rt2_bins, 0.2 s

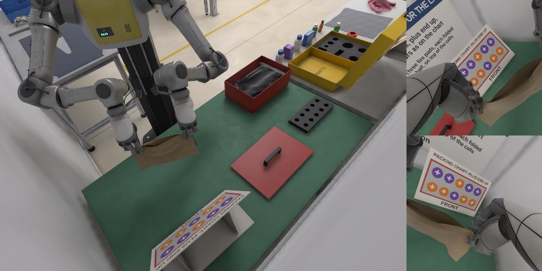R 656 71 1092, 0 0 -100, 99 16 0, 1, tips 17 43 133, 25 60 135, 7 59 134, -11 46 60. L 630 262 1090, 0 0 -100, -99 -17 0, 0, tips 16 -32 134, 24 -48 134, 6 -49 134, -11 -47 61. Base. Camera 1139 336 1727, -61 -2 -79, 12 99 -11

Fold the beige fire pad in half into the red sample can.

0 120 146 134 127 127 117 255 128 128 128 128 128 128 128 128 128 128 128 128 128 148 134 128 128 116 255 128 128 128 128 128 128 128 128 128 128 128 128 128 128 128
